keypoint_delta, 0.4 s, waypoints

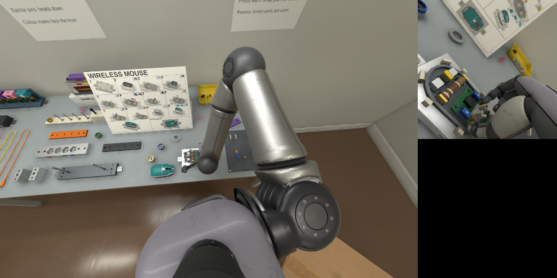R -26 648 243, 0 100 1, -9 -1 100, 21, tips 12 15 104, 13 63 105, 5 36 63, -8 34 56. Base. Head -20 64. Camera 685, 0 90 45, 100 0 0

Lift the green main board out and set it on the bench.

R500501500500500507501500493t501506500i500500501m500500499r500500500 B500500500
